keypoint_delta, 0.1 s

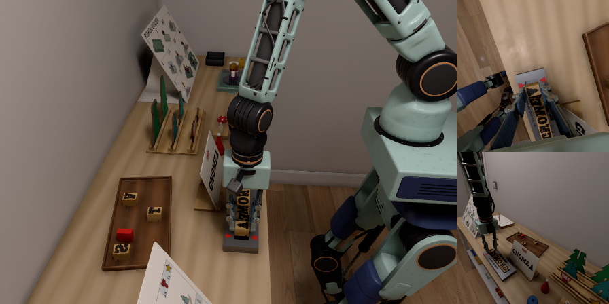R 52 629 627, 0 100 0, -100 0 6, 33. Base. Camera 1489, 2 57 82, 100 -3 0

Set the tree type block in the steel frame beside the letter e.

R499509500468500502534500498 B500500500
